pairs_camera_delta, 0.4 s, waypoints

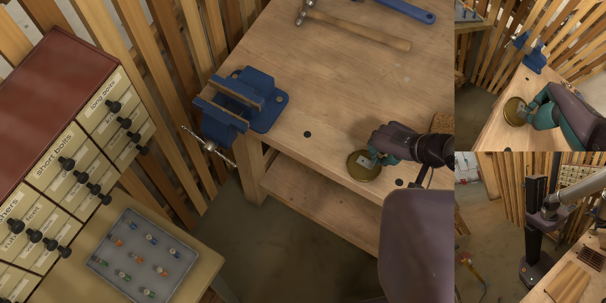R 332 15 1097, 1 33 94, -77 -60 22, 0, tips 15 37 125, 17 52 126, 6 44 67, -10 42 60, -22 40 54. Camera 1098, -12 -41 -91

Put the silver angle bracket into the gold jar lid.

position x=+1 y=+4 z=+9 rotation rx=+0.0 ry=+0.1 rz=+0.0 grip=+1 thumb thumb_x=+1 thumb_y=+5 thumb_z=-1 index index_x=+0 index_y=-4 index_z=-1 middle middle_x=+0 middle_y=+0 middle_z=+0 ring ring_x=+0 ring_y=+0 ring_z=+0 little little_x=+0 little_y=+0 little_z=+0
